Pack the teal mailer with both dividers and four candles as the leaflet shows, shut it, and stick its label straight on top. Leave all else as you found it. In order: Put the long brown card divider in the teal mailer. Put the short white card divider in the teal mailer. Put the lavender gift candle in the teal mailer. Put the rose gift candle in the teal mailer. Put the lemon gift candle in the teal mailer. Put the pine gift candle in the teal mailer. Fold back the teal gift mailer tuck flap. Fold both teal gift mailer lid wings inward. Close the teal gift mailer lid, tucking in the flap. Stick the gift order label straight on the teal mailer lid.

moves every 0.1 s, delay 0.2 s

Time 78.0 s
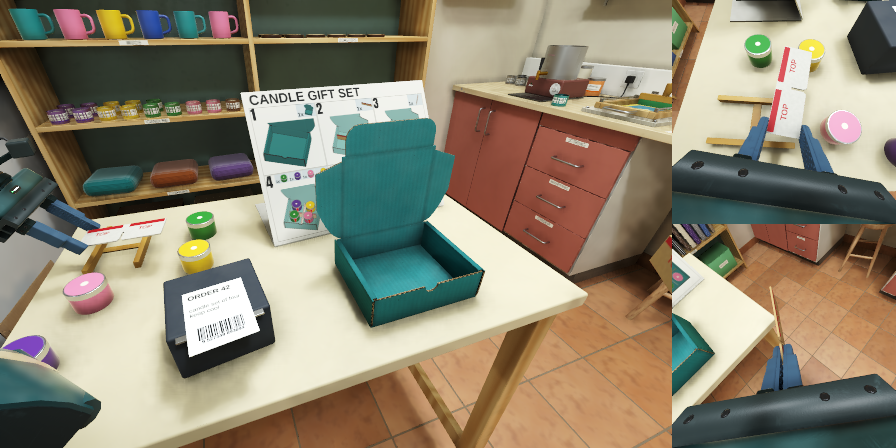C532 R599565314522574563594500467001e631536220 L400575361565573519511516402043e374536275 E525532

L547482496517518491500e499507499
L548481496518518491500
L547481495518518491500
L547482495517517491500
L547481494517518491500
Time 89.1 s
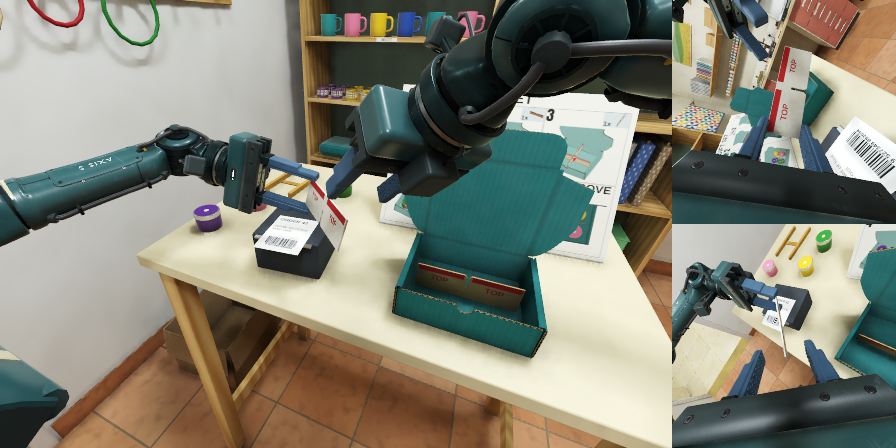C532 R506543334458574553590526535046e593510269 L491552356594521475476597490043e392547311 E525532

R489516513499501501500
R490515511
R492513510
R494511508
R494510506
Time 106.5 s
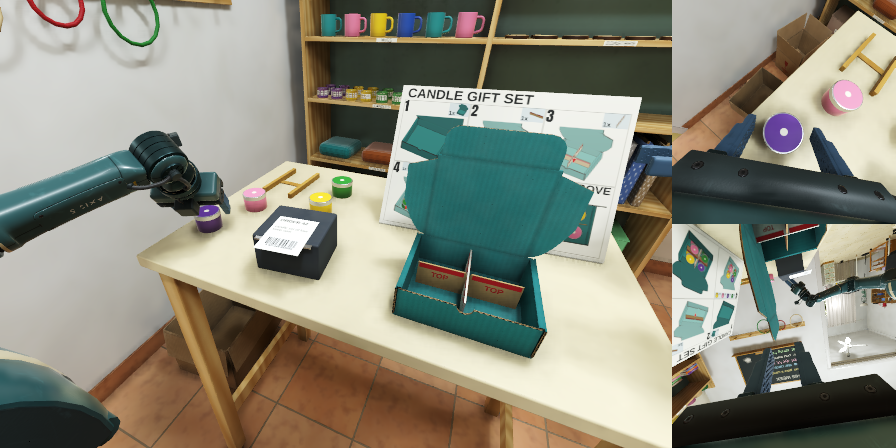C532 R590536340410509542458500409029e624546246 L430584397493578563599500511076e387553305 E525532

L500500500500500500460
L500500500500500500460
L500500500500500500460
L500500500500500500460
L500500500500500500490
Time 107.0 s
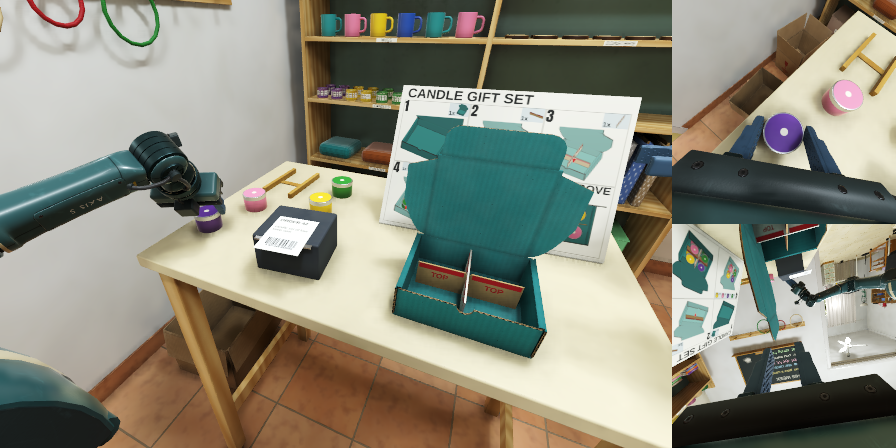C532 R590536340410509542458500409029e624546246 L430584397493578563599500511053e387553305 E525532

L500498500500500500490
L502486499500501500490
L505472498
L518466493500501500500
L532467488500502500500
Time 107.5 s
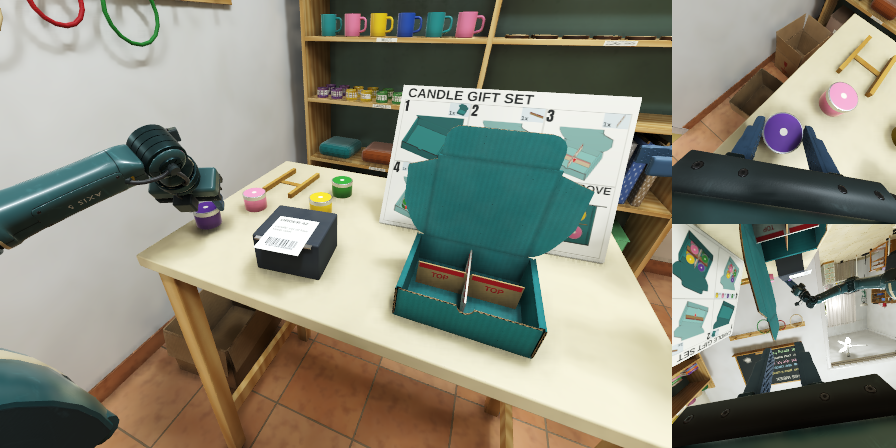C532 R590536340410509542458500409029e624546246 L431578397494578563599500510052e388552306 E525532

L541469485500503500500e517502519
L544470483500504500500e521500522
L544471483500504500500
L545472483500504500500
L546474482500505499500
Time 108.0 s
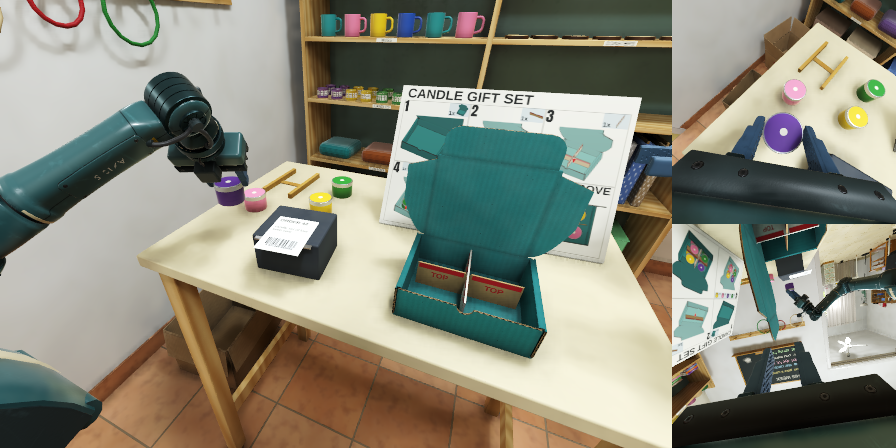C532 R590535340410509542458500409029e624546246 L452560388497578563600500504052e398553317 E525532

L547478480500505500500
L549486479500506500500e530491519
L551493478500507500500e525484515
L550501478500507499500e522485512
L550508477499508499500e521486511
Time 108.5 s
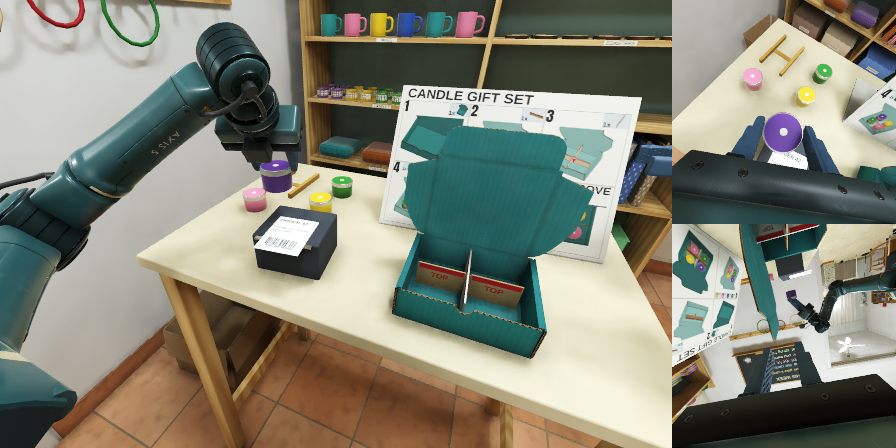C532 R590536340410509542458501409029e624546246 L478551377504577563600500494052e415549328 E525532

L549512477499509500500e525493510
L550512477500509500500e532500511
L550513477500508499500e531498510
L549514477500508499500e531494508
L548513476500509500500e535497507
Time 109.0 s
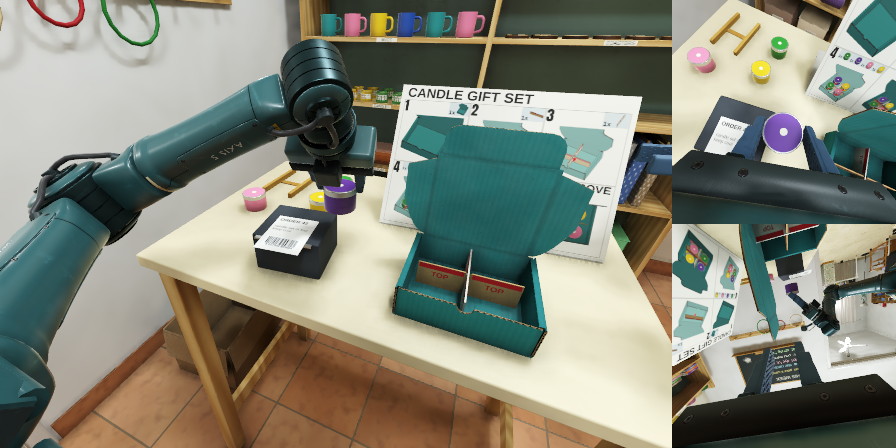C533 R590535340410509542458500409029e623546246 L509557364514578561597500478052e430545334 E525532

L549513476500509500500e538501506
L548513477500508500500
L546511478500508500500
L537509482500507499500
L526507487500504499500
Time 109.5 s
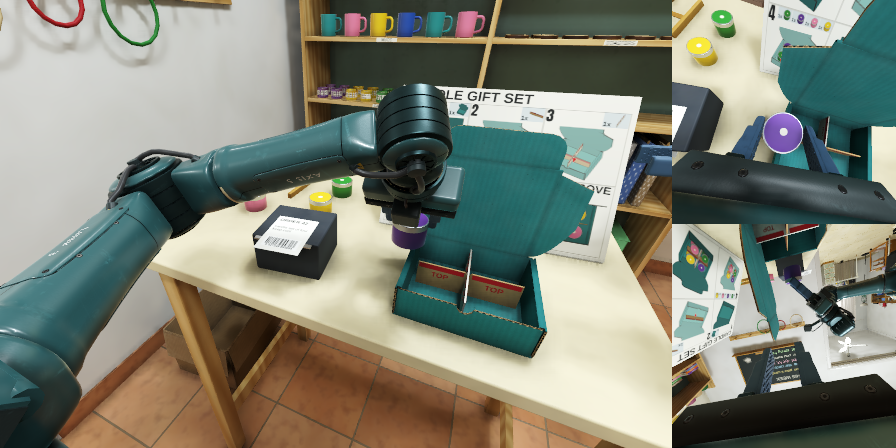C532 R590535340410509542458500409029e623546246 L532563352523578559593500464052e451545336 E525532

R500500500 L513503493500502500500
L504501498500501500500
hold
hold
L504502511
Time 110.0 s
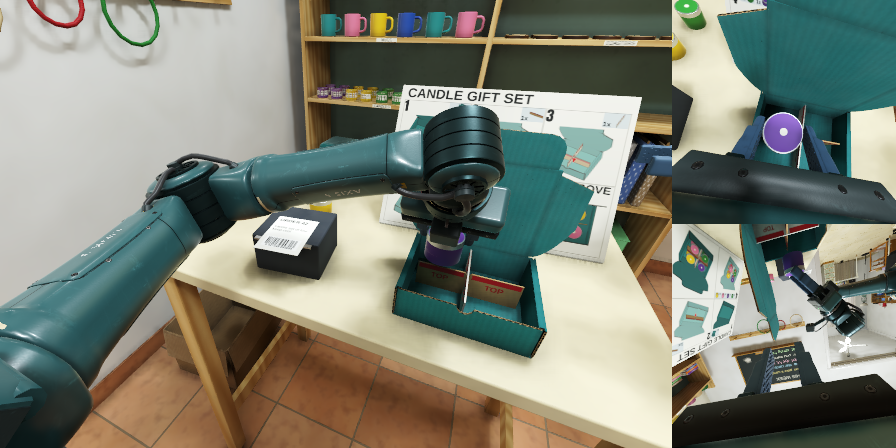C532 R590535340410509542458500409029e624546246 L540566349525578558592500460052e456546336 E525532

L508506520500499500500
L509513521
L508518517
L505524510
L501528503
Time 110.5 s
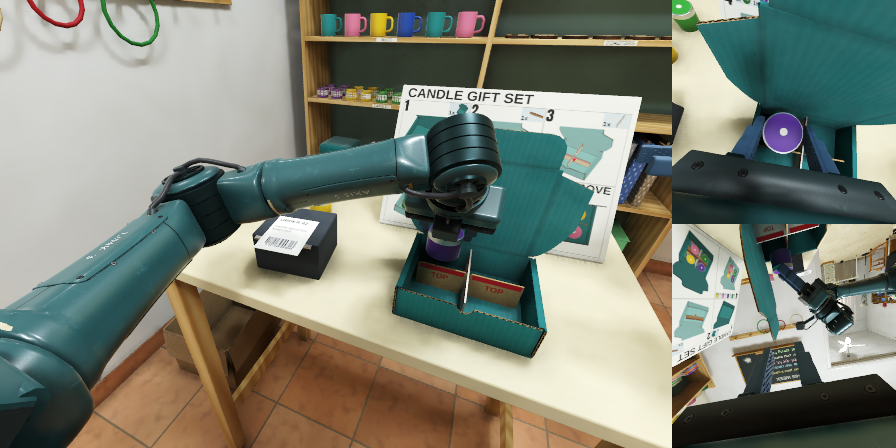C532 R590535340410509542458500409029e623546246 L543571357525578557592500461052e458548336 E525532

L500523499
L501515499
L502511499
L502508499
hold
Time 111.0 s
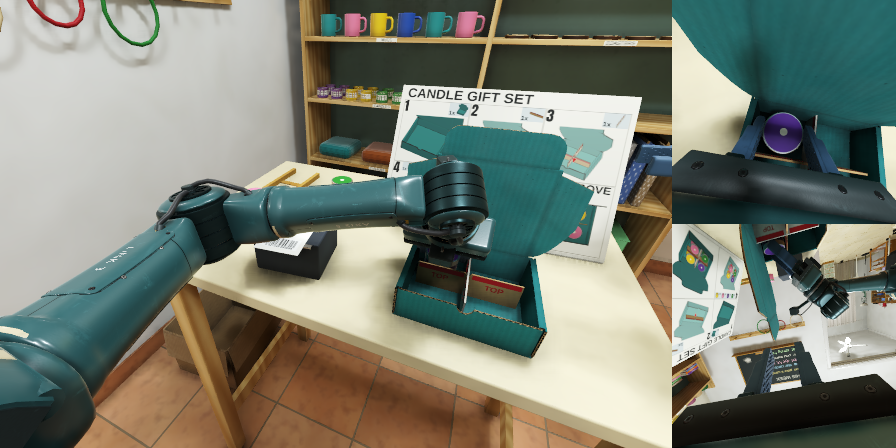C532 R590535340410509542458500409029e624546246 L544582358525578558592499461052e457554336 E525532

L500502500500500500510
L500502500500500500507
hold
hold
hold
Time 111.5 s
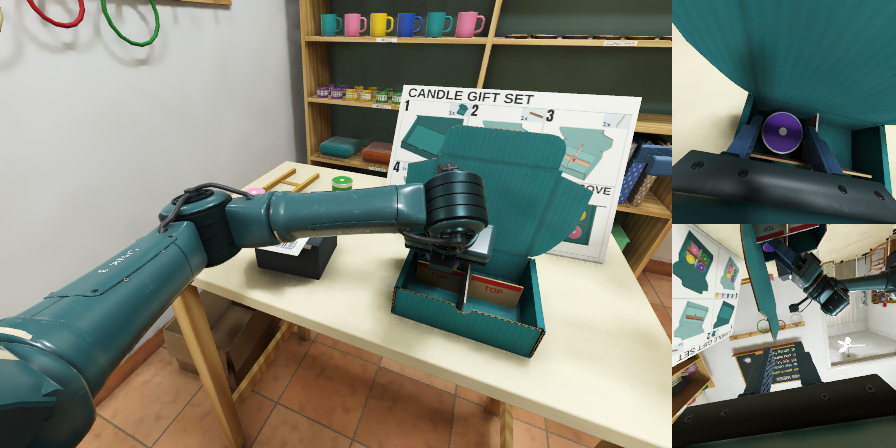C532 R590535340410509542458500409029e623546246 L544583358525578558592500461059e457555335 E525532

L500499500
L499496500
L499488499
L498479498500500500517
L494470498500499500500
L487466500500498500500
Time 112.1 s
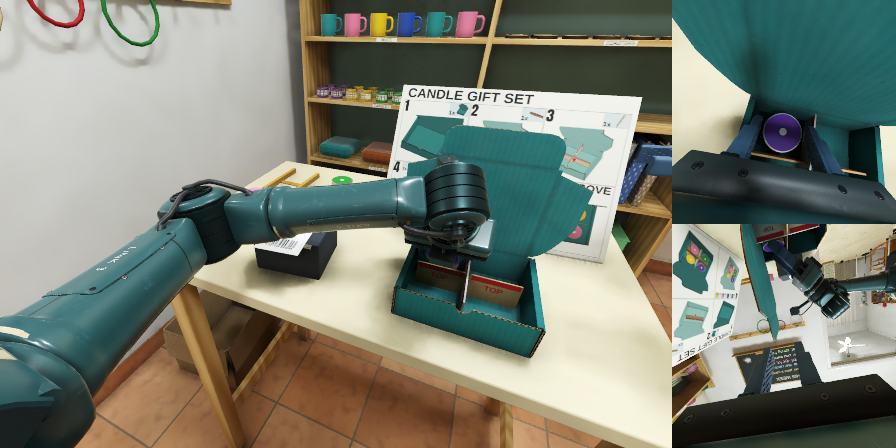C532 R590535340410509542458500409029e623546246 L544576357525578558592500461064e457552336 E525532

L472474507500496500500
L457485515501494500500
L451490518501493500500
L451491518501493500500
L451493520501493500500
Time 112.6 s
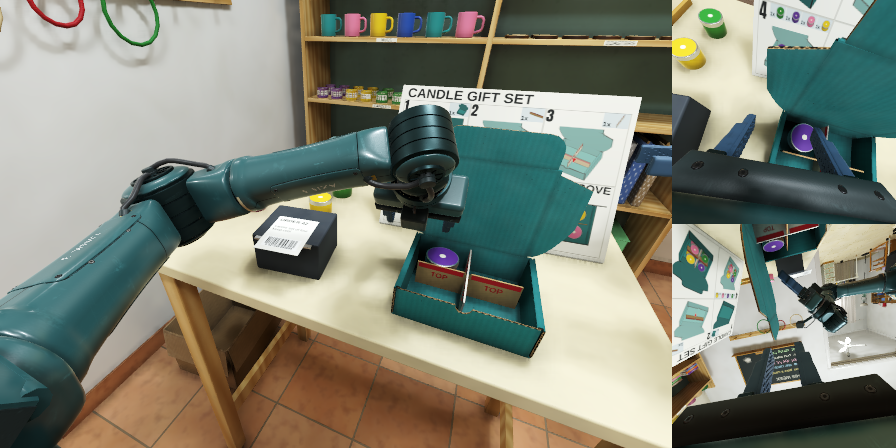C533 R590535340410509542458500409029e624546246 L527566362520577561595500469076e444547336 E525532

L452495523500493500500
L452496526500493500500e462497491
Re500498500 L454499528501494500500e464498489
L457501530501495500500e468501488
L458504532501496500500e470501487
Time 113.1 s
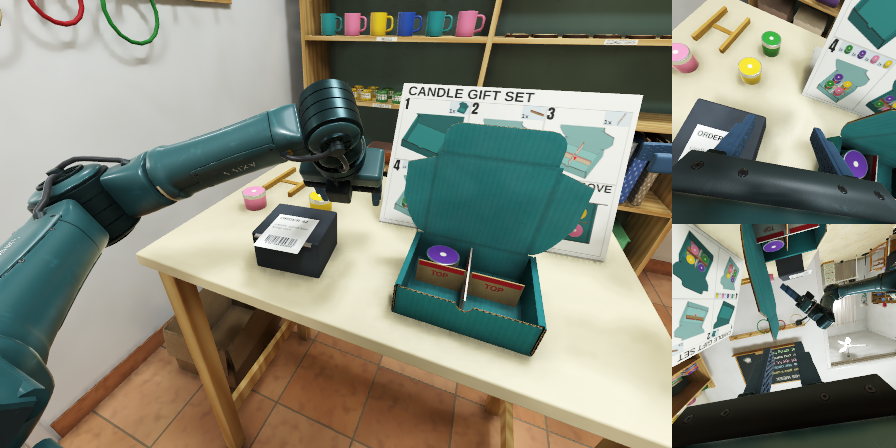C533 R590534340410509542458500409029e623545246 L500562375513576564598500481076e422546332 E525532

L458506534501496501500
L459506534501496500500
L459505534501496500500
L459505534501496500500
L459505534501496500500
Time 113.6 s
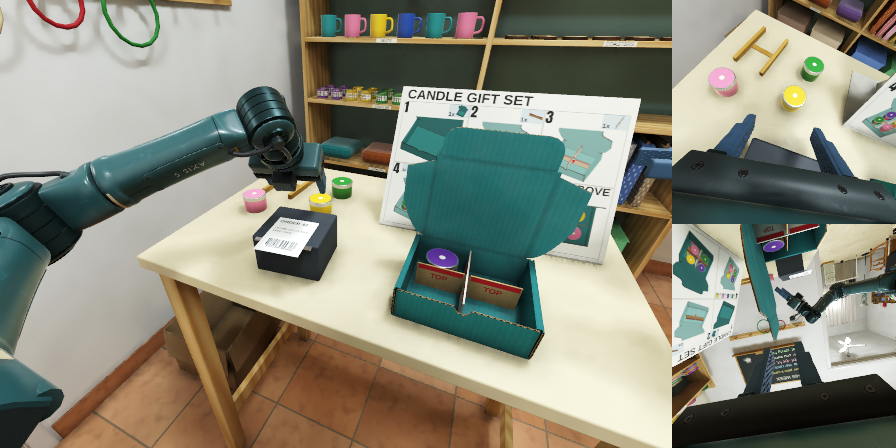C532 R590536340410509542458500409029e624545246 L477567393508575565599500488076e409549325 E525532

L460506533501496500500
L460505533501496500500
L462505531501496500500
L469504525501496501500
L479503517
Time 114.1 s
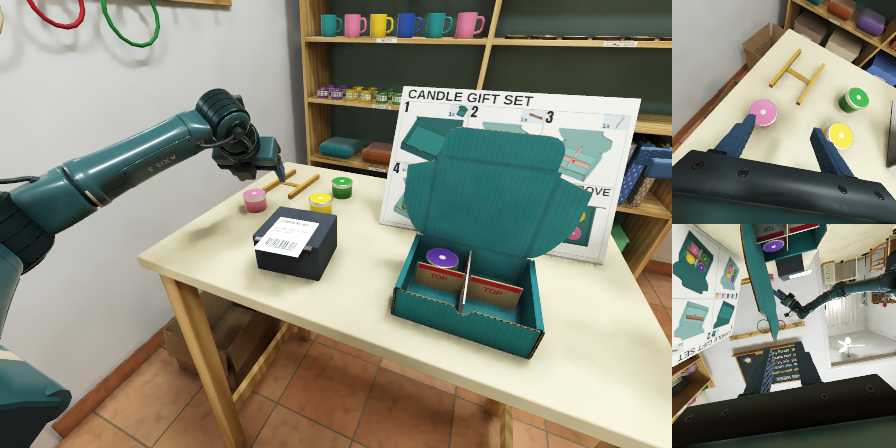C532 R590536340410509542458500409029e624545246 L455570412503575566600499496076e404550322 E525532

L490501509
hold
hold
L501500499500499500500
hold
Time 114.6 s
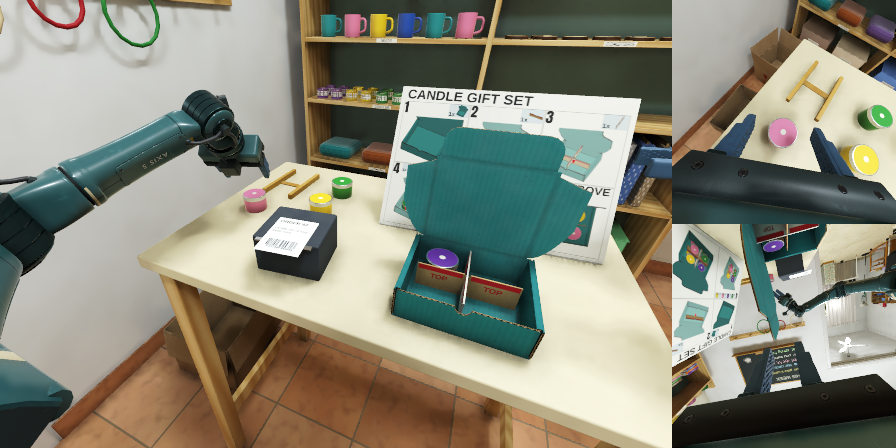C532 R590536340410509542458500409029e624545246 L450570417502574567600500497076e405550322 E525532

hold
L502511504
L503523507
L502526506
L501521504
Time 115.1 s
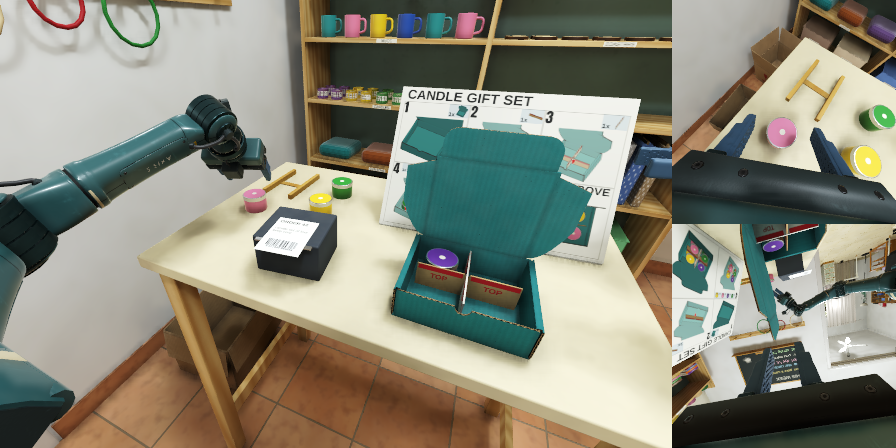C532 R590536340410509542458500409029e624545246 L450575418501574567600500498076e406551323 E525532

L502516502
L501514501
L500508500
hold
hold
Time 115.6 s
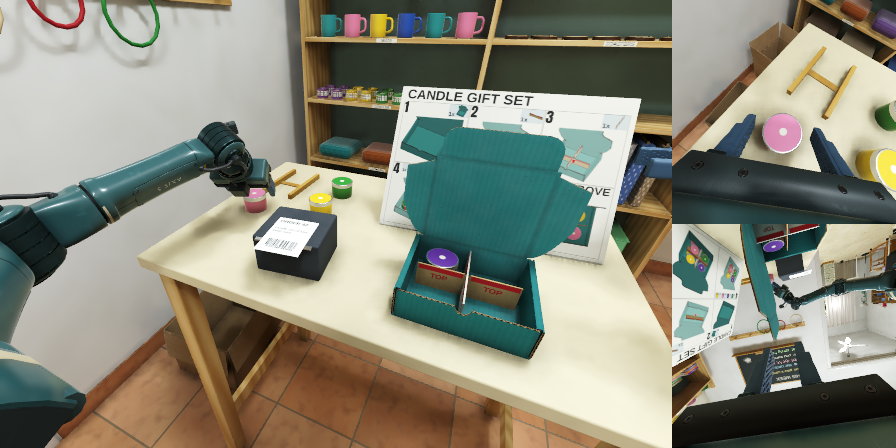C532 R590536340410509542458500409029e624545246 L451584419501574567600500498076e406554322 E525532

L500500500500501500460
L500500500500501500460
L500500500500500500460
L500499500500500500460
L500500500500500500460
L500500500500500500490
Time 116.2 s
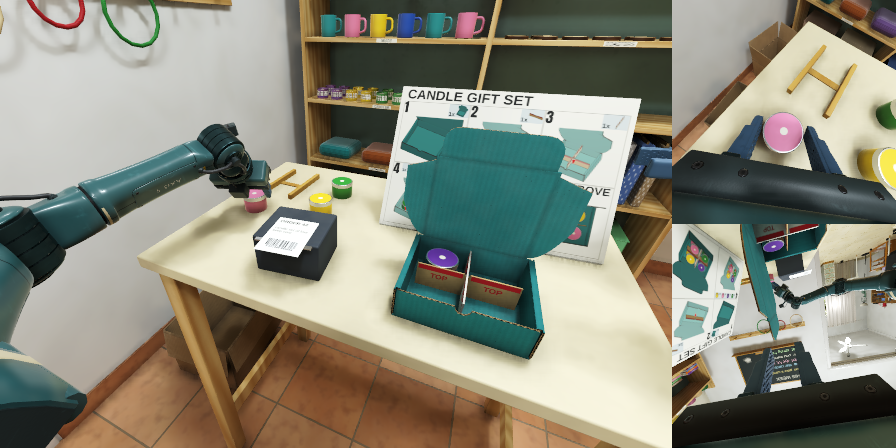C532 R590536340410509542458500409029e624545246 L451584419501574567600500498053e406554322 E525532

L500497500500500500490
L501486499500500500490
L504474497
L516470488500501500500
L528472478500503500500e501489502
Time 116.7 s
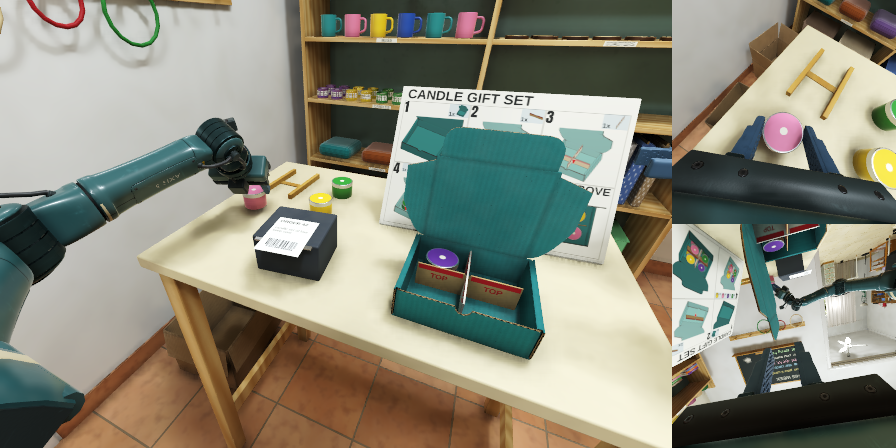C532 R590536340410509542458500409029e624545246 L452577418502574567600500498053e406552323 E525532

L534475473500504500500
L536478471500504499500
L539479469500504499500
L538479469499503500500
L538479469499504500500
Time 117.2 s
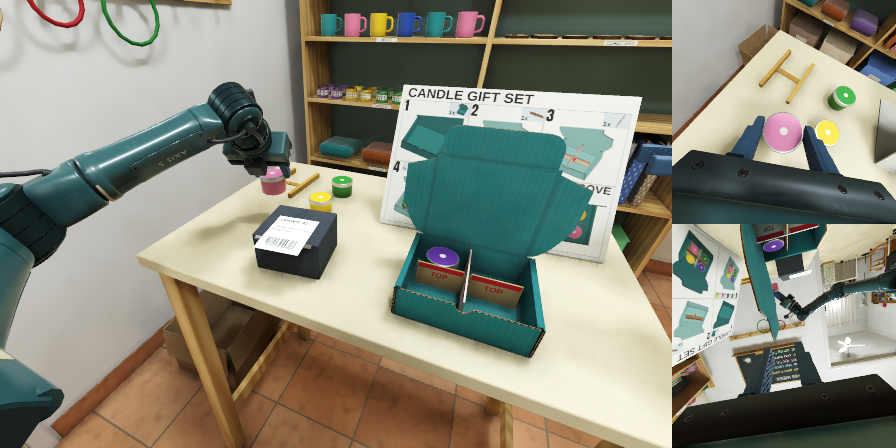C532 R590535340410509542458501409029e624545246 L472563402507574567600500490053e409548325 E525532

L539479470500504500500
L538480470500504500500
L538480469500504500500
L539482468499504499500e525489510
L540485468499504499500e525488509
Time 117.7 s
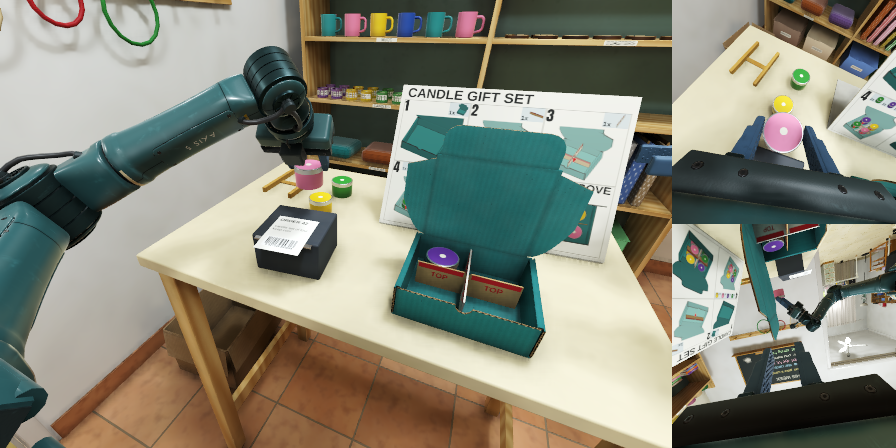C532 R590535340410509542458500409029e624545246 L490553387511574566599500484053e419544330 E525532

L540491467500504500500
L541497467500504500500
L541504467500505500500
L540510467500505500500
L539513467500504500500
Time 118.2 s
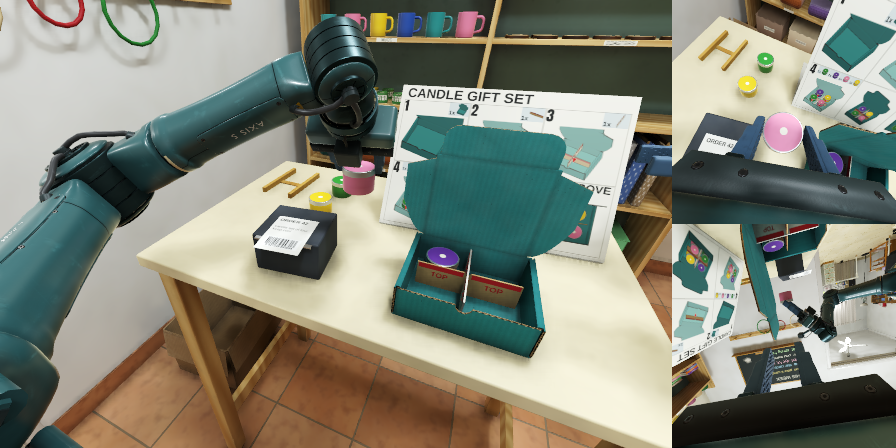C532 R590535340410509542458500409029e624545246 L513549369516574565597500476053e435540335 E525532

L539514468500504500500
L539515468499504500500e532496501
L539516467499505500500e531490499
L539515467500505500500e535493497
L539515467500504499500
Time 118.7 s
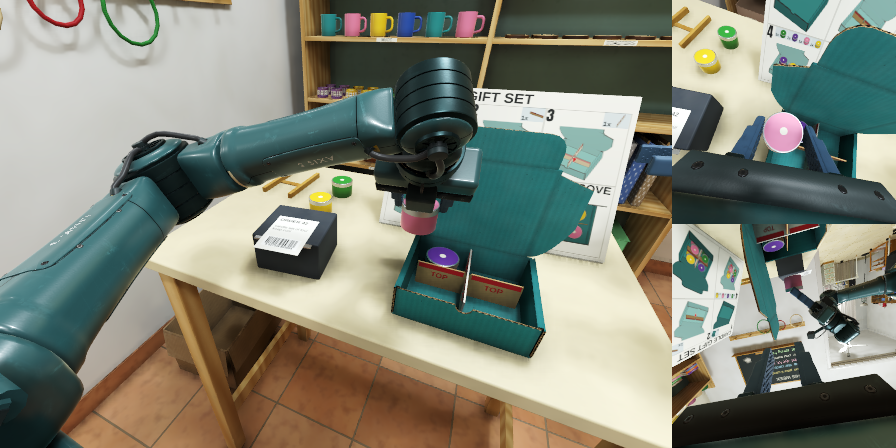C532 R590535340410509542458500409029e624545246 L534557351521575563595500468053e453538336 E525532

L538515468500504499500
L536514470500504500500
L529511476500503500500
L520508483500502500500
L510504491
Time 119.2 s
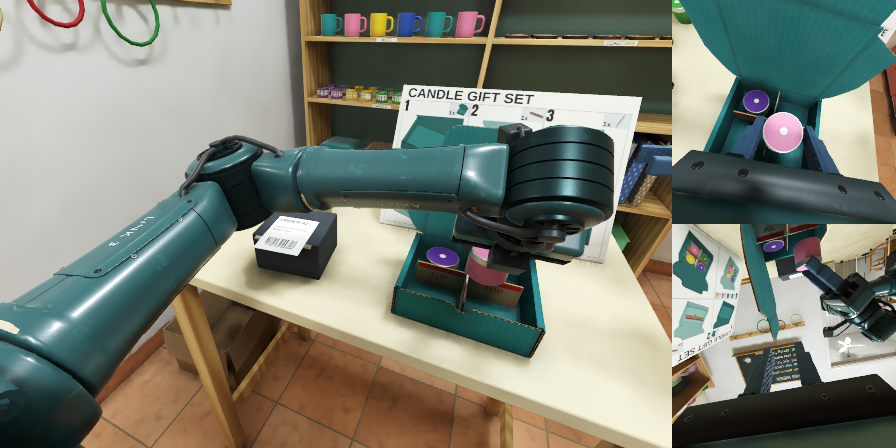C532 R590535340410509542458500409029e623545246 L554565335525574562593500462053e473539333 E525532

L503501497500501500500
hold
hold
L499511500
L499523500500501500500
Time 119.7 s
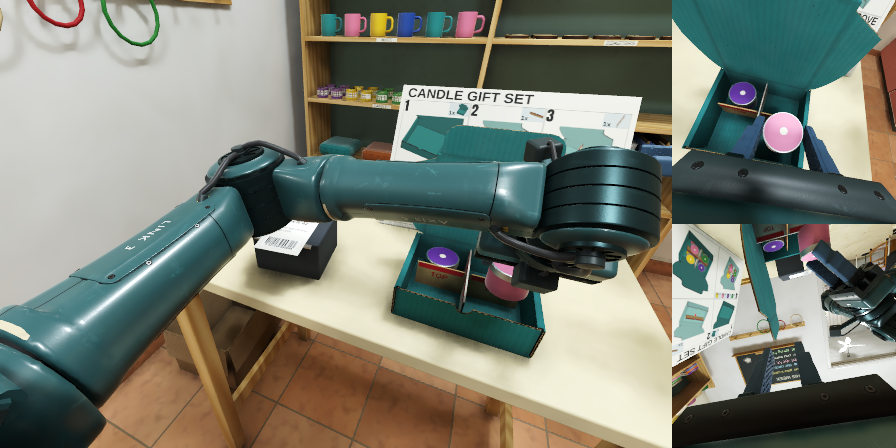C532 R590535340410509542458500409029e624545246 L557566332526574561592500461053e476540332 E525532

L499529500
L499528500
L499523500
L498515500
L498510500
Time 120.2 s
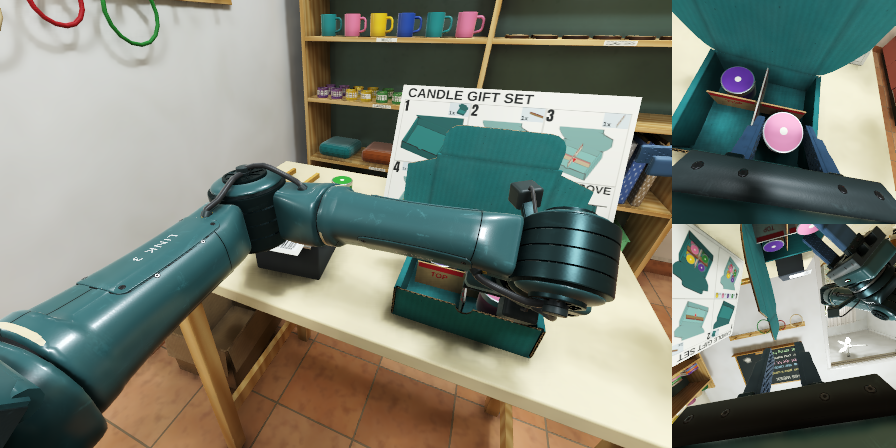C532 R590535340410509542458500409029e624545246 L556580332527574561592500460053e475547332 E525532

L498508501
hold
L500503501500500500510
L500503501499500500506
hold
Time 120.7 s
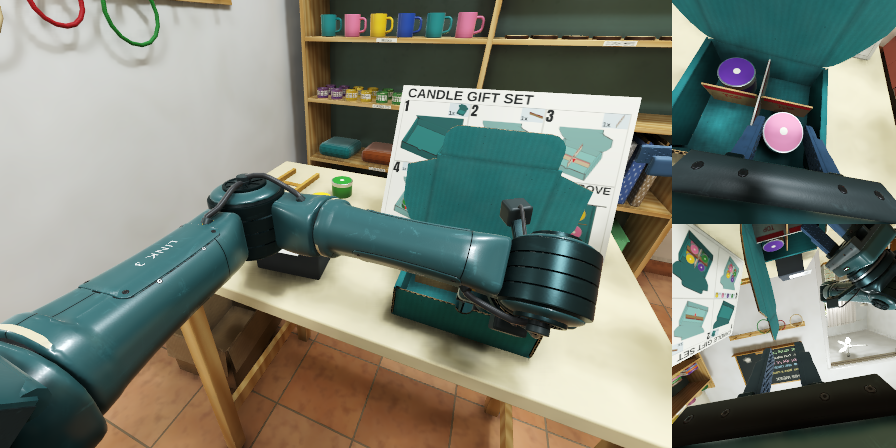C532 R590535340410509542458500409029e624545246 L556583333527574562592500460060e474549333 E525532

L500499500500500500500
hold
hold
L500496499
L499487498
L498477497500500500517
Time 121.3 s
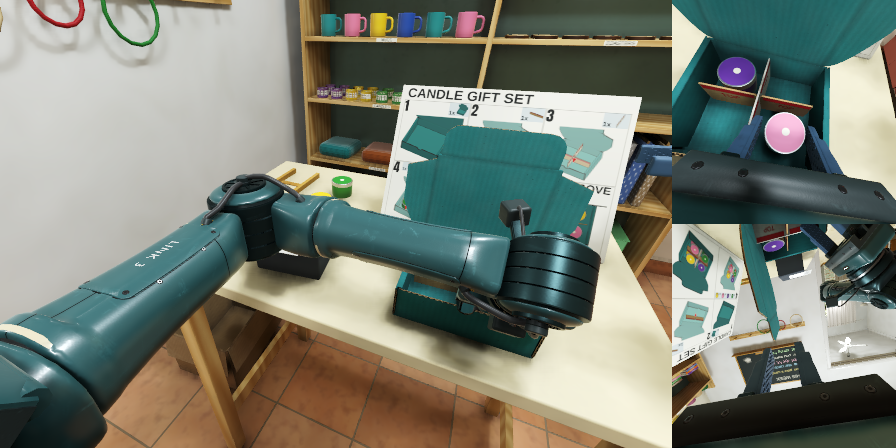C532 R590535340410509542458500409029e624545246 L556583333527574561592500460059e474549333 E525532

L494470500
L487468506500499500500
L473477517
L462487528500498500500
L456491533500498500500
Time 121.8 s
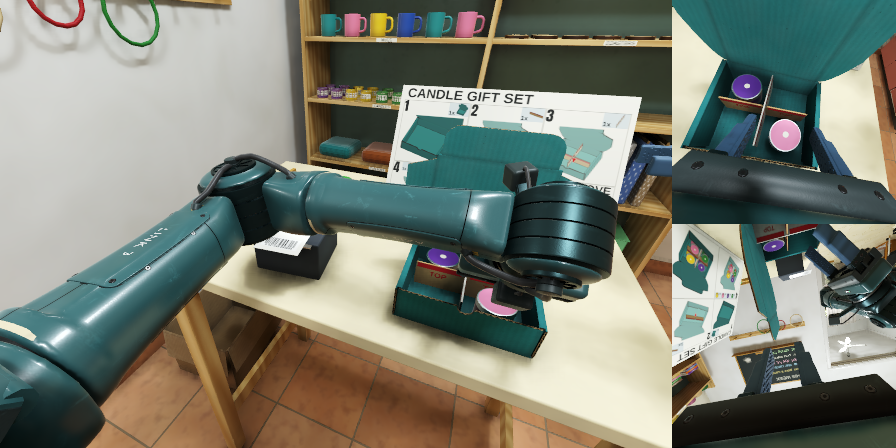C532 R590535340410508542458500409029e623545246 L549569335527574562592500461076e468542334 E525532

L456492533500498500500
L457493533500498500500
L457493534500497501500
L460496536
L462498540500498500500
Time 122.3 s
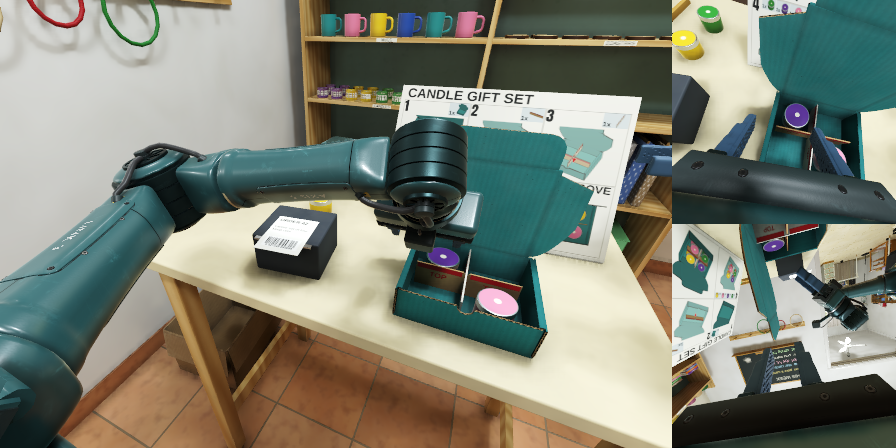C532 R590535340410509542458500409029e624545246 L527564352525574562593499464076e441543336 E525532

L465501544500497500500
L468503546e471502493
L472505546500498500500e477502494
L473506547501498500500e483503494
L474507548501498500500
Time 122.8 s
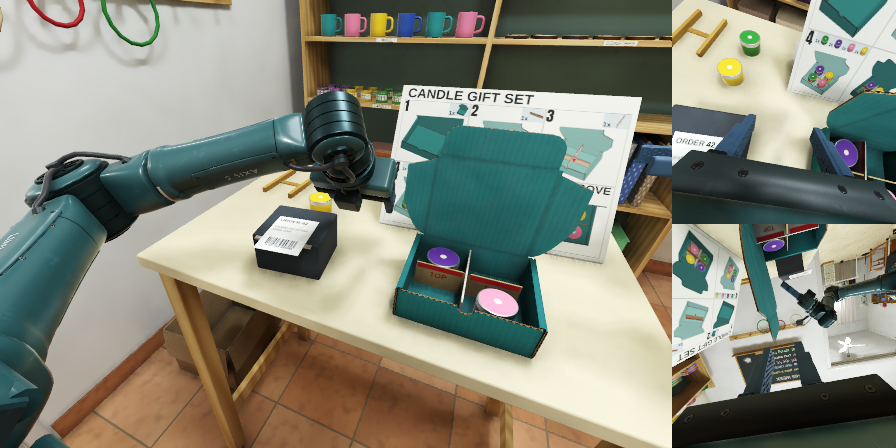C532 R590536340410509542458500409029e624545246 L508565375522575563595500467076e423545332 E525532

L475507548501498500500
L475507548501498500500
L476507546501498500500
L481506536
L487503525500499500500
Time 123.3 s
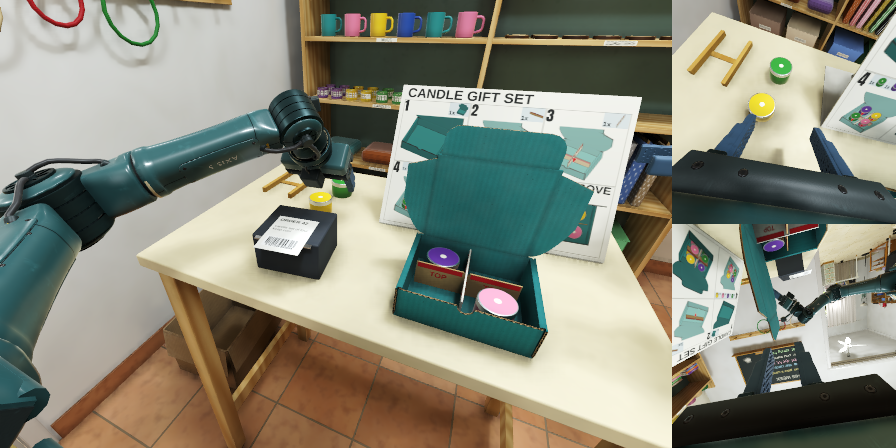C532 R590535340410509542458500409029e624545246 L494568401520574564596500471076e419547330 E525532

L494501513
hold
hold
hold
L502512504
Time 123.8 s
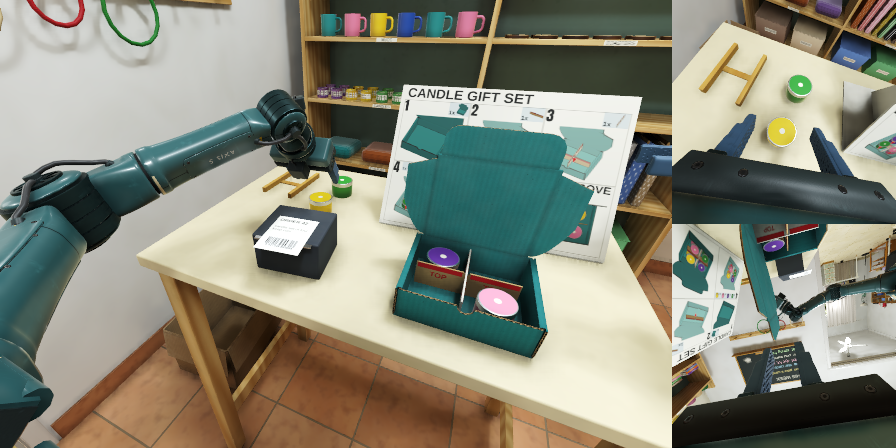C532 R590535340410509542458500409029e624545246 L489570410519574564596499472076e420547331 E525532

L504523507
L504525506
L503520503
L502518501
L501515501
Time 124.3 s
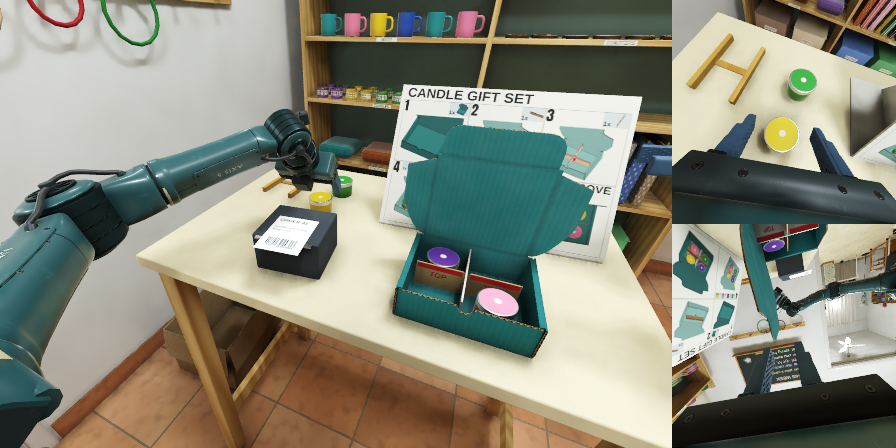C532 R590535340410509542458500409029e624545246 L490579413519574564596499472076e422551331 E525532

L500508500
hold
hold
L500500500500500500460
L500500500500500500460
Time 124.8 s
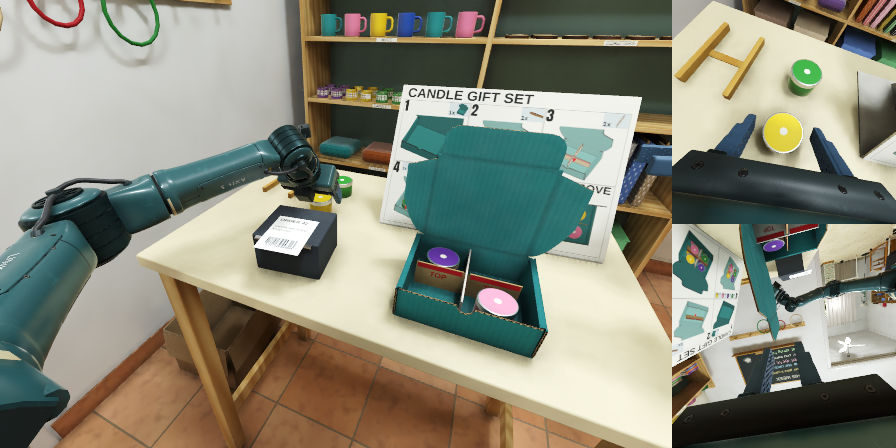C532 R590535340410509542458500409029e624545246 L491583413519574564596499472076e422552331 E525532

L500500500500500500460
L500500500500500500460
L500500500500500500460
L500500500500500500490
L500498500500500500490
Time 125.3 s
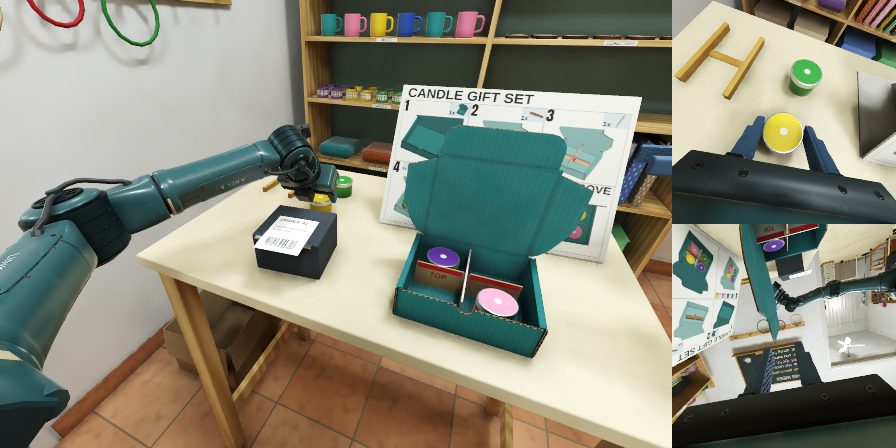C532 R590535340410509542458500409029e624545246 L491583413519574564596499472053e422552331 E525532

L500486499500500500490
L503472496
L510467484
L518470471500501500500e500484501
L523471463500502500500e501485501
L524473460
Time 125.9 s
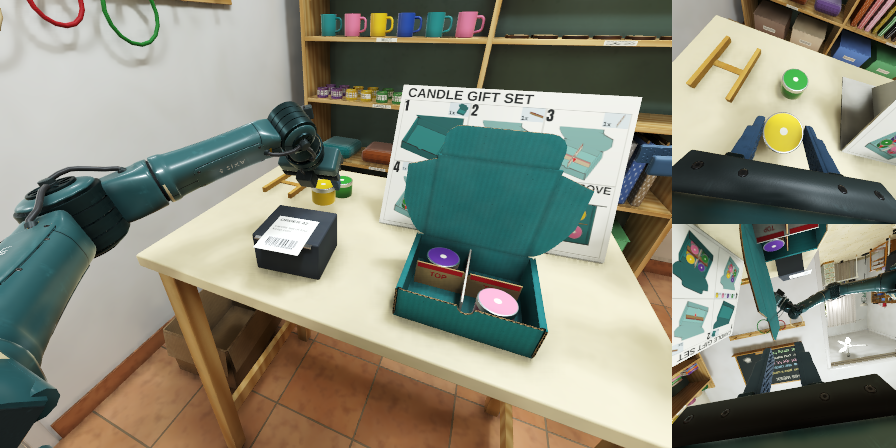C533 R590535340410509542458500409029e624545246 L495571406520574564596499471053e422547331 E525532

L524475459499502500500
L525475459
L525474459500502500500
L526475458
L528479459499502500500
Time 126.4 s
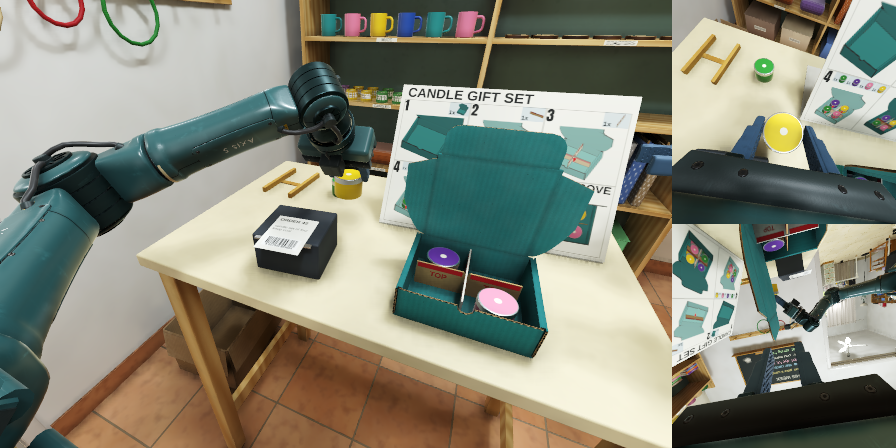C532 R590535340410509542458500409029e624545246 L508556384521574564595500468053e427541333 E525532

L532485460499502500500
L536494461500502500500
L539502464500502500500
L541511467500502500500e538496502
L542518471500502500500e537500501
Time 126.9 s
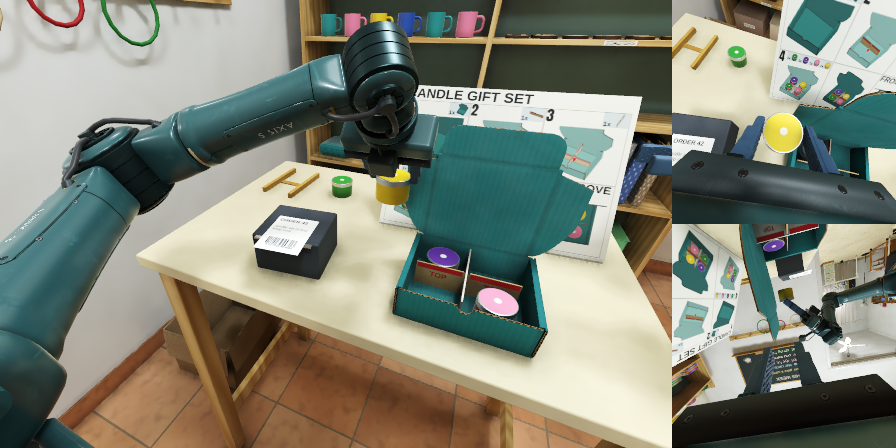C532 R590535340410509542458500409029e624545246 L526550362523574563594500465053e443536336 E525532

L542520473500502499500e539503499
L542521473500502499500
L541521473500502500500
L540520474500503500500
L532516479
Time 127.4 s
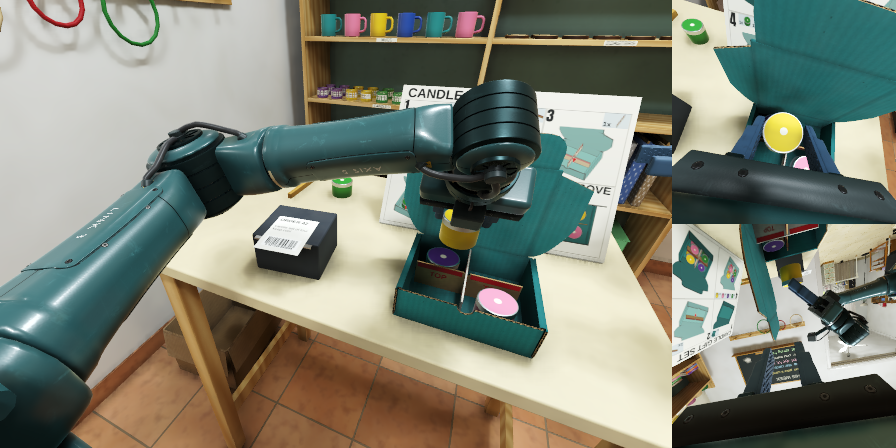C532 R590535340410509542458500409029e624545246 L551562345526574562592500461053e465537335 E525532

L521511486
L511505493
L503501498
hold
hold
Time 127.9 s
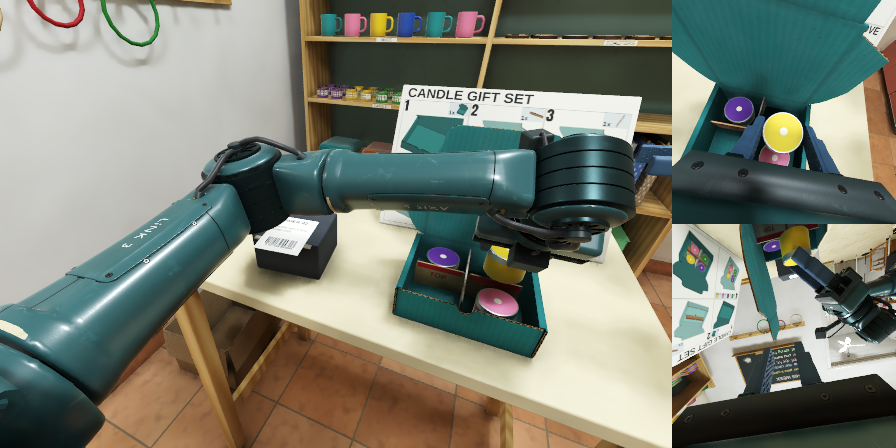C532 R590535340410509542458500409029e624545246 L559566340527574562592500460053e475539332 E525532

hold
hold
L505502510
L509505520
L510511521
L509516517
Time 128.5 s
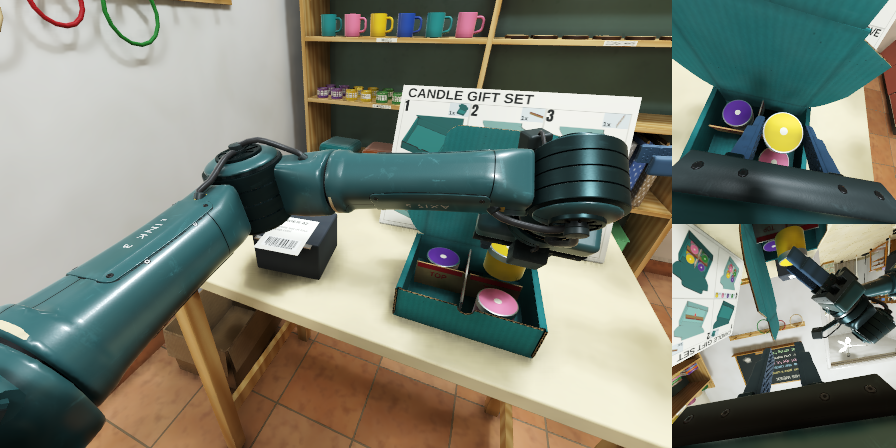C532 R590535340410509542458500409029e624545246 L561567344526574561592500460053e476540332 E525532

L505524510
L501528503
L499523500500499500500
L499516500
L498511500500500500500
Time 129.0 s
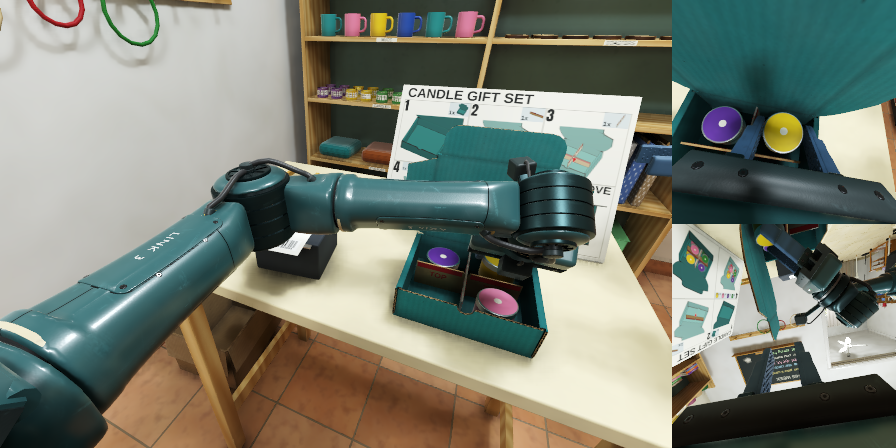C533 R590535340410509542458500409029e624545246 L564579349526574562592500461053e476546332 E525532

L498508501
L499504500
L499502500500500500510
L499502500499500500506
L500500500
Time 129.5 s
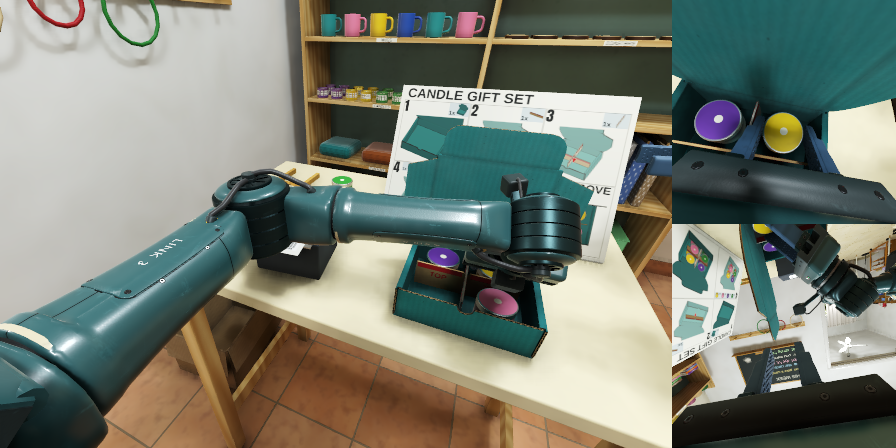C532 R590535340410509542458500409029e624545246 L563583350526574562592500461059e475548332 E525532

L501499499500500500500
L500497499
L500489499
L499479498500500500517
L496470497
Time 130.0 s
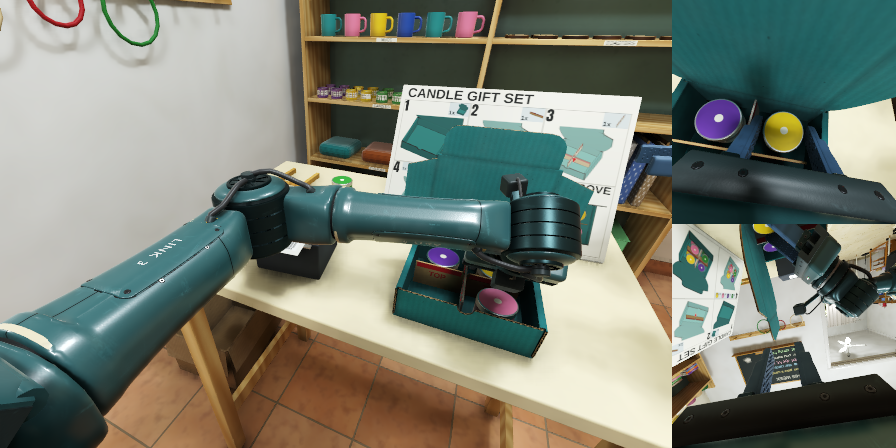C533 R590535340410509542458500409029e624545246 L563581349526574561592499461059e475547332 E525532

L489468499500499500500
L474476507
L459488515501498500500
L452494519501498500500
L451494519501498500500
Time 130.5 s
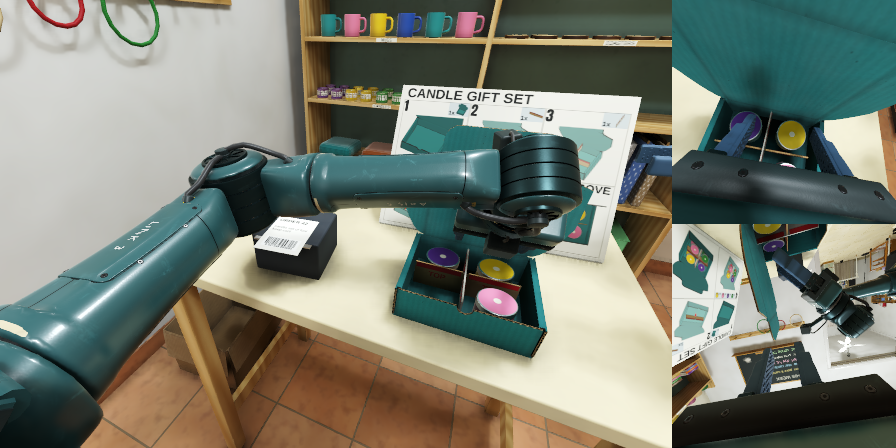C532 R590535340410509542458500409029e624545246 L552568352526574563593500462076e466541335 E525532

L451494518501497500500
L451495518501497500500
L451494520501498500500
L453494522501498500500e452497493
L457496527500497500500
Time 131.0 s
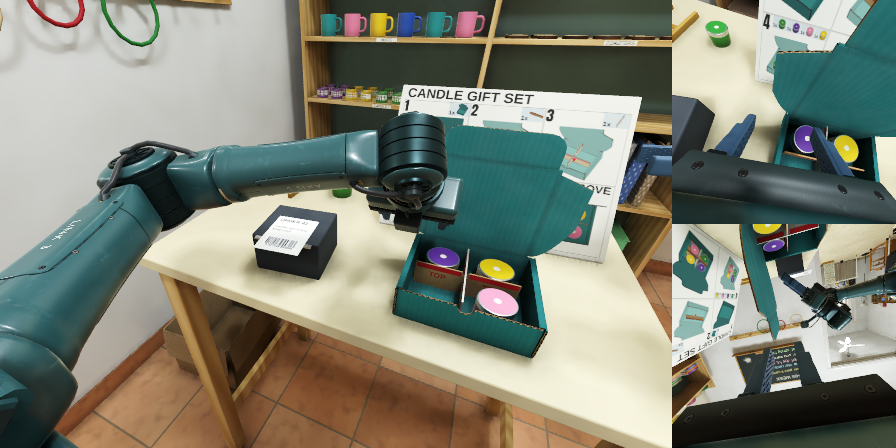C532 R590535340410509542458500409029e624545246 L525565362524572565594500466076e439542336 E525532

L461498534500497500500
L470500542501498500500
L479503547501499500500
L488504550501499500500
L493505551501499500500
